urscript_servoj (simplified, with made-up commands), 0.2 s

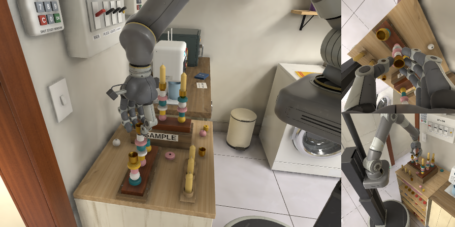R joints -50 37 -3 102 -12 45 37, 450 413 196, 6 2 -100, 100 -2 6, 24, tips 0 -23 176, 30 17 177, 0 24 179, -30 16 177. Torso joints 892. Base. Camera -44 728 564, 65 -59 -48, -66 -75 2
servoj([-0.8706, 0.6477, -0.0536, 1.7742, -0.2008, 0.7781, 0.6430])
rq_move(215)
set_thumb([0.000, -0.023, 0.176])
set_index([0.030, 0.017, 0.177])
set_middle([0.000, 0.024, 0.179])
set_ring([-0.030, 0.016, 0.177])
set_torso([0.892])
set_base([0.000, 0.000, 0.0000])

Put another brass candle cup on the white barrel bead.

servoj([-0.9889, 0.6732, -0.1898, 1.7443, -0.1239, 0.8260, 1.0364])
rq_move(241)
set_thumb([0.000, -0.019, 0.175])
set_middle([0.000, 0.016, 0.176])
set_base([0.000, 0.000, 0.0001])
